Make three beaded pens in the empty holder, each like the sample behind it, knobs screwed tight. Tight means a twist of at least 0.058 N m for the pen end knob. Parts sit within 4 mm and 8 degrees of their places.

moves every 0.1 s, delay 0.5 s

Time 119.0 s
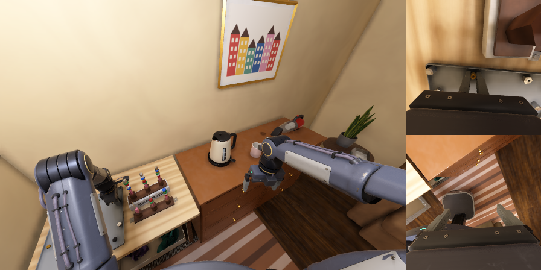C537 R558629329500600500600499504110e578542259 L381690348500600501545501411013e412573307

L496463474499482500500
L507467475499481500500
L518471481500481499500
L526474486500481500500
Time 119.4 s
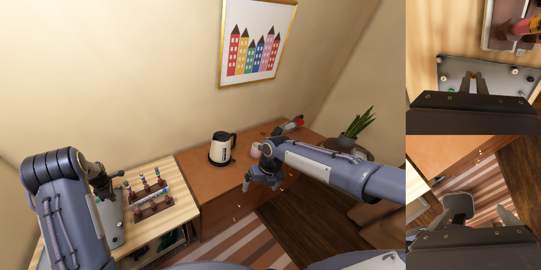C537 R558630329500600500600499504110e578542259 L379673345499600501555501417013e415562300

L530478491499481500500
L532482496499482500500
L534484499500482499500
L535486500500481499500e517490484
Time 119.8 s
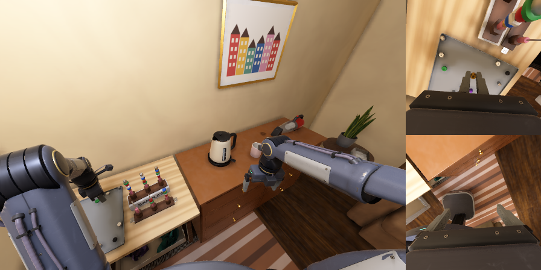C537 R558630329501600500600499504110e578542259 L382658335499600501577501436013e420551287

L536488501500481500500
L538490503500481500500
L539491504499481500500
L540494506499481500500
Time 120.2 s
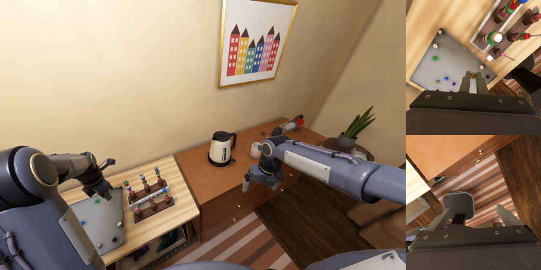C537 R558630329501600500600499504110e578542259 L395649333499600500591501460013e427545278

L542499507500481499500
L545507508500481499500
L543515509500482500500e528502512
L529522506501486500500e524504515
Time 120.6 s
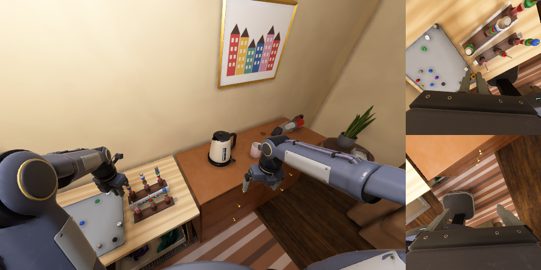C537 R558629330501600500600499504110e577542259 L412644335499600500599501488013e435542274

L515525502501490499500
L505516501500495499500
L500506500
hold
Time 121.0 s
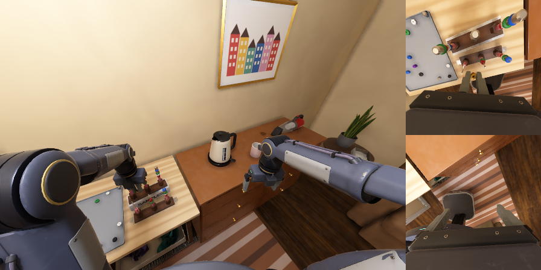C537 R558629330500600500600499504110e577542259 L431646338499600499599501516013e445542277

hold
L500501499
L500503499501500500500
L500504499
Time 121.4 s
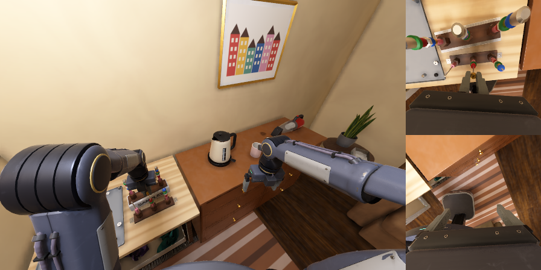C537 R558630329500600500600500504110e577542259 L435653339499600499597501525013e449544282

L500505499
L500505499
L500505499
L500505499
hold
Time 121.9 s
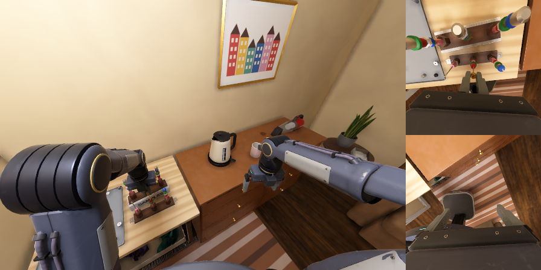C537 R558630329500600500600500504110e577542259 L435654339500600500597500525013e449544282

hold
hold
hold
L499501499
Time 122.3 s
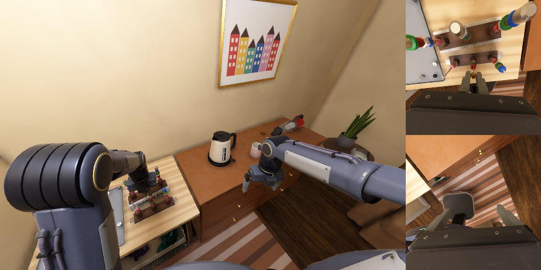C537 R558630329500600500600500504110e577542259 L435655339499600500597500525013e449544284

hold
L499501499
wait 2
L500511499
L500521499501500499500
L500523499
L500520499500501500510
L500512500500501500508
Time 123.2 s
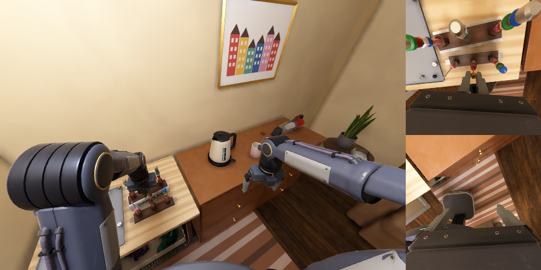C537 R558630329500600500600500504110e577542259 L434656339500600500597500525013e449545284

hold
hold
L500498499
L500485499
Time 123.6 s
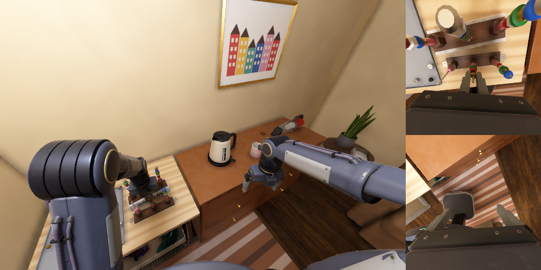C537 R558630329500600500600500504110e577542259 L435664339500600500597500525013e449548290

L499471499500500500507
L494460498
L487459496
L472473493500499500500
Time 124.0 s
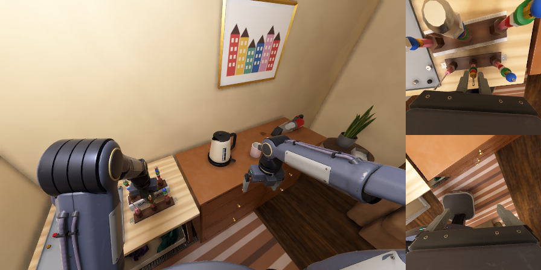C537 R558630329500600500600500504110e577542259 L435665339500600500597500525021e449548290

L457491490e483497490
L451505489500498500500
L450512489500497500500
L451515488500497500500
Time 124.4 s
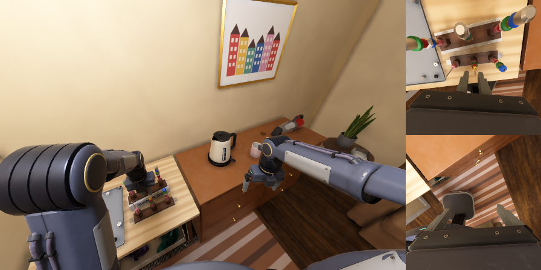C537 R558630329500600500600500504110e577542259 L432649339500600501597499525025e445542279

L452517489500497500500
L453518490500496501500
L452519489500496501500
L452519489500496501500
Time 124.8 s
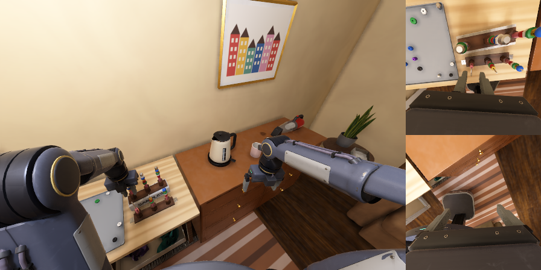C537 R558630330500600500600500504110e577542260 L412649335501600501596499528028e438543278

L453518489500495500500
L454518489501495500500e479516515
L454519490501496501500
L454521490500496501500
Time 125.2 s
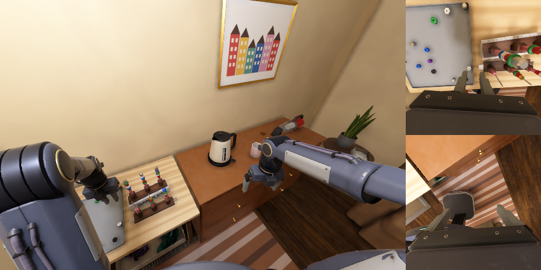C537 R558630329500600501600500504110e577542259 L391656330501600500595499533028e429547285

L455522490500496500500
L459527491501497500500
L465532492501497501500
L478531495
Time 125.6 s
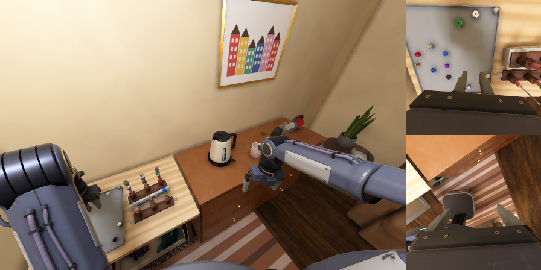C537 R558630329500600501600500504110e578542259 L370664326501600501592499539028e419555293

L489528497
L498515499
hold
L502500499500500500500
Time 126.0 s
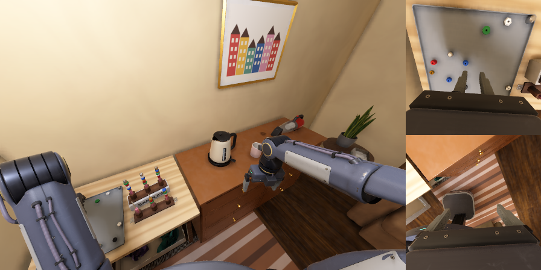C537 R558630329500600501600500504110e578542259 L352676323501600501590499544028e406567298

hold
L500502500
L500509500
L501516499
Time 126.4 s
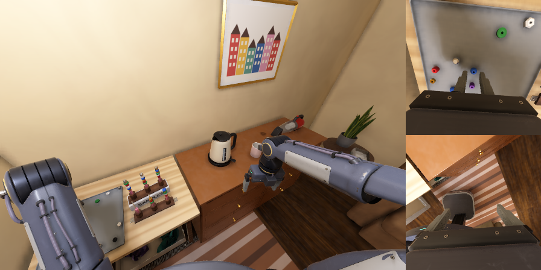C537 R558630329500600500600499504110e578542259 L349683322500600501590499544028e402573300

L501518499
L501516499
L501510499499500500500
hold
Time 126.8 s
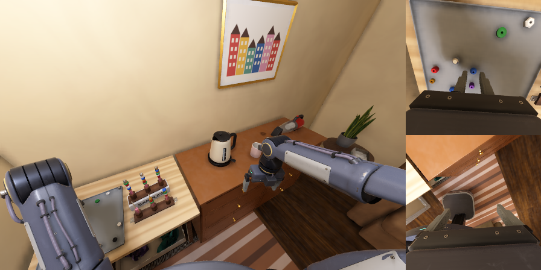C537 R558630329500600500600499504110e578542259 L349685322500600501590499544028e402574301

hold
L501500499501500501472
hold
L501500500500500500500
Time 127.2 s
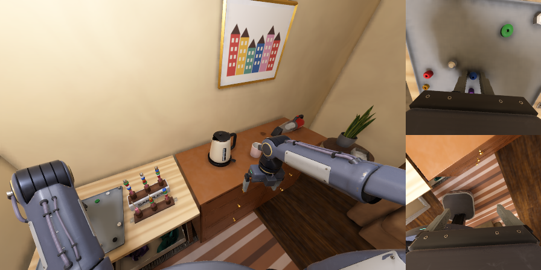C537 R558630329501600500600499504110e578542259 L350691322501600500590500544028e400578303

hold
hold
hold
L500498499
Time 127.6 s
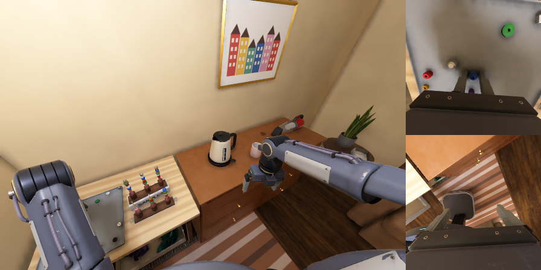C537 R558630329501600500600499504110e578542259 L350691322500600500590500544028e400577303

L500484499
L503468500
L513458502e523470491
L524458504
L536462508
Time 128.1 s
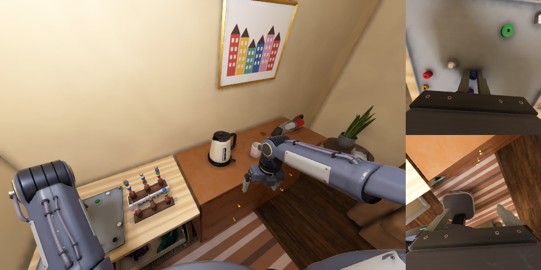C537 R558630329501600500600499504110e578542259 L350691322500600500590500544017e400577303

L543470509
L546475510
L548477510
L549479510
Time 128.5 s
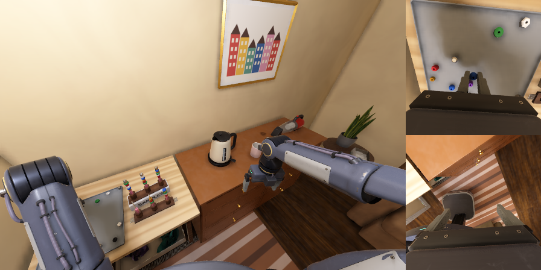C537 R558630329501600500600499504110e578542259 L353677323500600500590500544017e409565299

L550480510
L551481510e529483483
L551482510e528485483
L549483509e524488483
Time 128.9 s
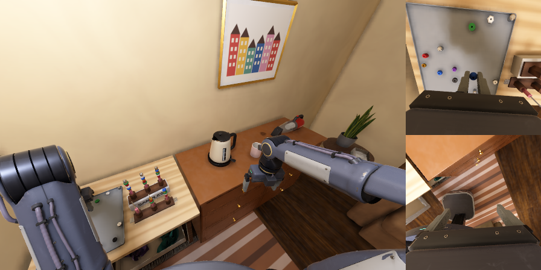C537 R558630329501600500600499504110e578542259 L372663327500600500590500544017e422553292

L550484509
L552485510
L551488509
L553495509
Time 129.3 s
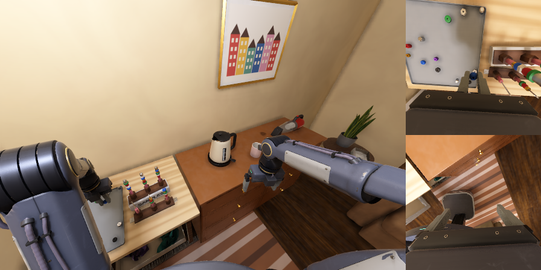C537 R558630329501600500600499504110e577542259 L394654332499600500590500544017e434546285

L549505508
L534516505
L517523502
L506517501
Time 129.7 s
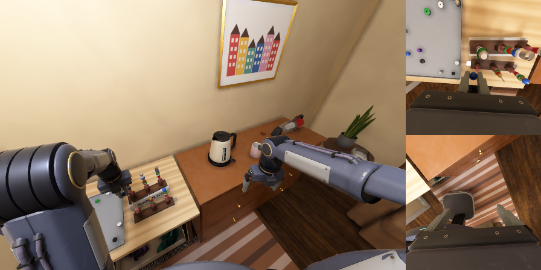C537 R558630329501600500600499504110e577542259 L416647336500600500590500544017e444542278

hold
L500501499
hold
hold
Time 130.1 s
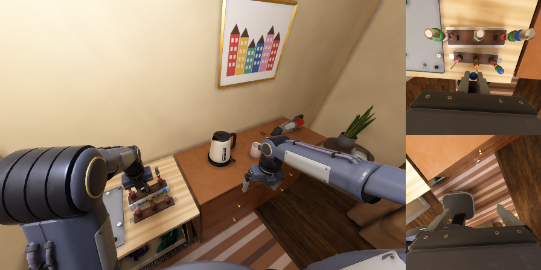C537 R558630329500600500600500504110e577542259 L434650339499600500590501544017e451544282

L499503498
L499504498
L500505498
L500505499
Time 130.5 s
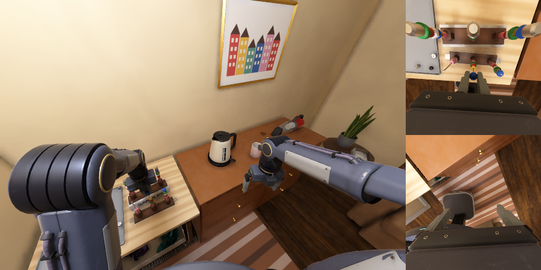C537 R558630329500600500600500504110e577542259 L435653339500600500590500544017e451544283

L500505499
L500505499
hold
hold
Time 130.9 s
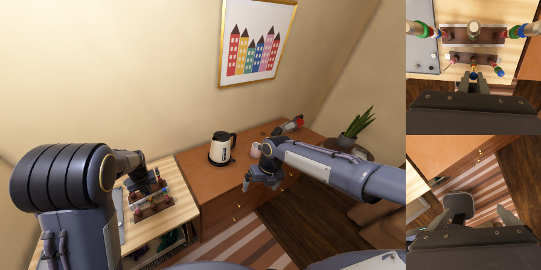C537 R558630329500600500600500504110e577542259 L435654339500600500590500544017e451544283

hold
hold
L499509499
L499517499
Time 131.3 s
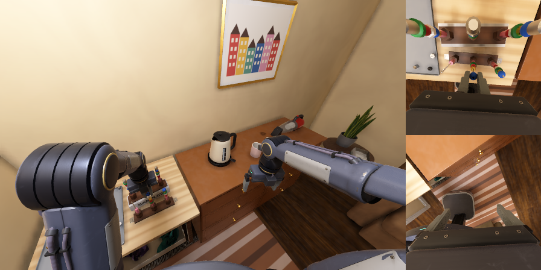C537 R558630329500600500600500504110e577542259 L435656339500600500590500544017e452545284

L500518500e504505511
L500515500500500500510e504504508
L500509499500500500508e501502503
Le499500499
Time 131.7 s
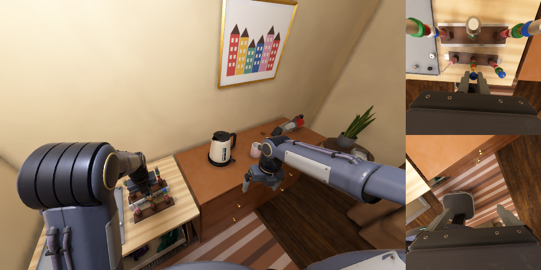C537 R558630329500600501600500504110e577542259 L435657339500600500590500544017e451545285

hold
hold
hold
L499498500
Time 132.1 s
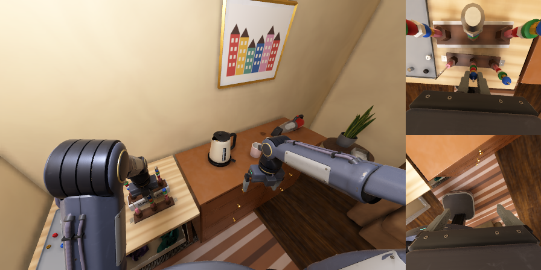C537 R558630329500600500600500504110e577542259 L435663339500600500590500544017e453548290

L499483500
L498468498
L490460493
L479462489
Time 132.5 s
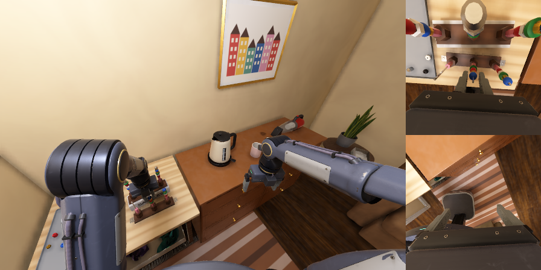C537 R558630329500600500600500504110e577542259 L435663339500600500590500544025e452548290

L464477486500499500500e481492478
L452495485500498500500e480498491
L446508488500496500500e480503505
L445514493500494500500
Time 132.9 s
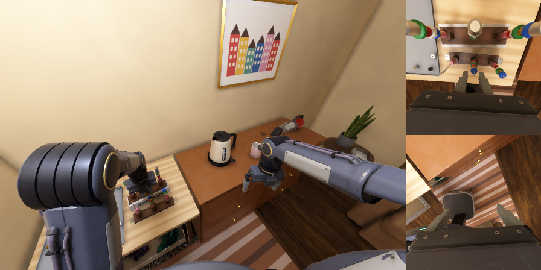C537 R558630329500600500600500504110e577542259 L432651338500600500590500544025e450543280

L447518499500493500500
L448521504500492500500
L450523510500492500500
L453524515500492501500
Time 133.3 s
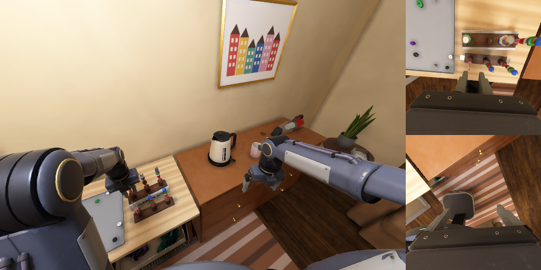C537 R558630330500600500600500504110e577542260 L414646333500600500588500547025e441542276

L456525520500491501500
L458525524501491501500
L462526528501492500500
L464528532501493500500
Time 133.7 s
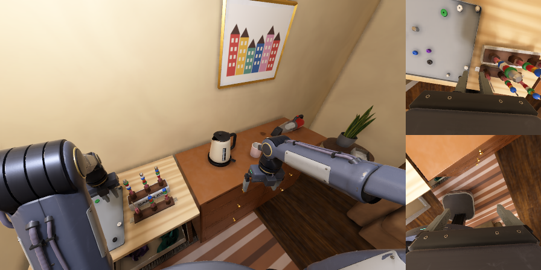C537 R558630329500600501600500504110e578542259 L391655335501600500582499557025e433549290

L470530534501494501500
L475532534501495501500
L484532527e488540520
L492528517
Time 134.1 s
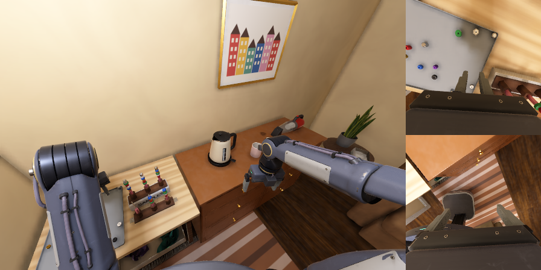C537 R558630329500600501600500504110e578542259 L372666345501600499574500567025e423564306

L498516507
hold
L501500500
hold
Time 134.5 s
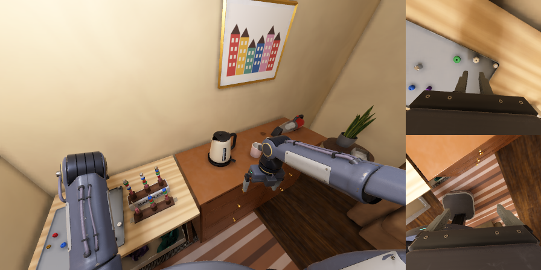C537 R558630329500600501600500504110e578542259 L361680359501600499569500572025e415584316

hold
hold
hold
hold
